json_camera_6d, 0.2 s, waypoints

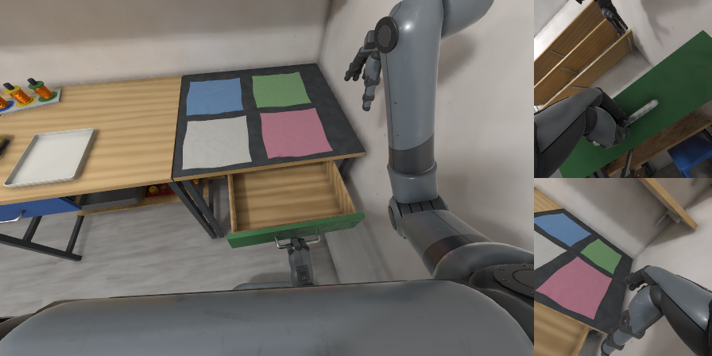R 226 -217 493, 0 54 84, -5 -84 54, 96, tips 17 -13 122, 29 106 123, 6 107 125, -18 107 121. L 99 217 670, -12 -27 96, 14 95 28, 0, tips 17 -42 122, 24 -52 124, 6 -49 123, -13 -42 56. Base. Head -3 57. Camera 1390, 0 -54 -84
{"right": {"position": [0.226, -0.217, 0.493], "rotation": [-0.999, 0.043, -0.027, -0.051, -0.840, 0.540], "gripper": 0.096, "thumb": [0.017, -0.013, 0.122], "index": [0.029, 0.106, 0.123], "middle": [0.006, 0.107, 0.125], "ring": [-0.018, 0.107, 0.121]}, "left": {"position": [0.099, 0.217, 0.670], "rotation": [0.983, -0.166, 0.078, 0.138, 0.949, 0.283], "gripper": 0.000, "thumb": [0.017, -0.042, 0.122], "index": [0.024, -0.052, 0.124], "middle": [0.006, -0.049, 0.123], "ring": [-0.013, -0.042, 0.056]}, "base": [0.000, 0.000, 0.000], "head": [-0.051, 1.000]}

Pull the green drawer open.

{"right": {"position": [0.225, -0.216, 0.492], "rotation": [-0.999, 0.043, -0.027, -0.051, -0.841, 0.539], "gripper": 0.096, "thumb": [0.017, -0.013, 0.122], "index": [0.029, 0.106, 0.124], "middle": [0.006, 0.107, 0.125], "ring": [-0.018, 0.107, 0.121]}, "left": {"position": [0.100, 0.223, 0.663], "rotation": [0.983, -0.166, 0.077, 0.138, 0.949, 0.282], "gripper": 0.000, "thumb": [0.021, -0.068, 0.109], "index": [0.023, -0.040, 0.118], "middle": [0.006, -0.038, 0.116], "ring": [-0.013, -0.042, 0.057]}, "base": [0.000, 0.000, 0.000], "head": [-0.050, 1.000]}
